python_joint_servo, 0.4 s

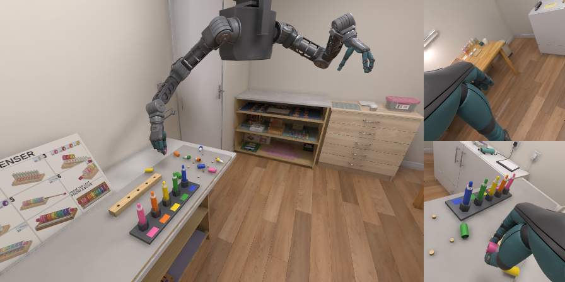R joints -49 23 46 88 76 -36 -23, 151 -668 122, 10 14 -98, 81 -59 0, 7, tips 15 31 124, 16 62 125, 7 44 66, -10 41 57. L joints 50 39 -42 118 38 -98 49, 543 168 477, 0 0 -100, -100 0 0, 96, tips 15 12 123, 21 -106 124, 4 -106 125, -13 -107 122. Torso joints 728. Base. Camera 970 -934 570, -75 50 -43, 56 83 -1
right.servo_j([-0.859, 0.408, 0.804, 1.534, 1.320, -0.623, -0.398])
right.gripper.move(0.007)
right.move_thumb(0.015, 0.031, 0.124)
right.move_index(0.016, 0.062, 0.125)
right.move_middle(0.007, 0.044, 0.066)
right.move_ring(-0.010, 0.041, 0.057)
left.servo_j([0.870, 0.684, -0.731, 2.051, 0.660, -1.702, 0.860])
left.gripper.move(0.096)
left.move_thumb(0.015, 0.012, 0.123)
left.move_index(0.021, -0.106, 0.124)
left.move_middle(0.004, -0.106, 0.125)
left.move_ring(-0.013, -0.107, 0.122)
torso.move(0.728)
base.move(0.000, 0.000, 0.000)

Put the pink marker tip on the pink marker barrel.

right.servo_j([-0.775, 0.297, 0.769, 1.855, 0.427, -0.803, 0.209])
right.gripper.move(0.000)
right.move_thumb(0.016, 0.044, 0.121)
right.move_index(0.017, 0.050, 0.122)
right.move_middle(0.007, 0.045, 0.063)
right.move_ring(-0.010, 0.042, 0.056)
